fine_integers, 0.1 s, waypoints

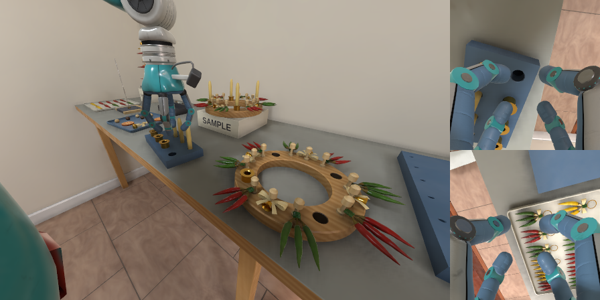R 357 -321 245, -1 0 -100, 47 -88 -1, 40, tips 0 -27 123, 26 0 123, 0 27 123, -27 0 123. L 331 363 114, -1 1 -100, -65 -76 0, 39, tips 0 26 123, 27 0 123, 0 -27 123, -26 0 124. Base. Head 38 29. Camera 148 57 234, 69 55 -48, 62 -78 0
35739,-32096,24481,-30421,-7599,136,3994,0,-2657,12280,2641,0,12320,0,2677,12303,-2683,0,12276,33134,36346,11409,-29360,10916,176,3932,0,2617,12275,2664,0,12303,0,-2656,12339,-2608,0,12356,0,0,0,6716,4985

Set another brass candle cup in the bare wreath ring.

35765,-32195,24471,-30431,-7569,123,4004,0,-2666,12279,2652,0,12315,0,2688,12298,-2692,0,12271,34745,43397,10318,-27856,14433,115,3906,0,2550,12256,2677,0,12298,0,-2569,12311,-2577,0,12343,-17,3,2,6631,4985
